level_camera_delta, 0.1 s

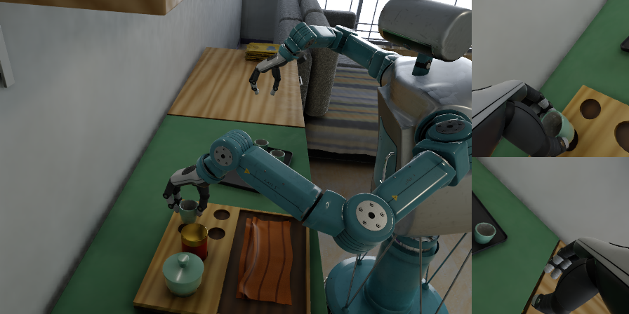R 133 509 1280, 0 100 0, -100 0 10, 39, tips 15 20 125, 21 74 125, 4 74 125. L -76 580 705, 0 100 0, 93 0 -38, 35, tips 15 -20 124, 21 -71 126, 4 -70 125. Base. Camera 659, 3 52 85, 100 -6 0

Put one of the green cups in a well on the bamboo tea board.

R500500500500500500499t500500500i500499500m500500500 L496512491500500500485t502476494i499517496m500507498 B500500500
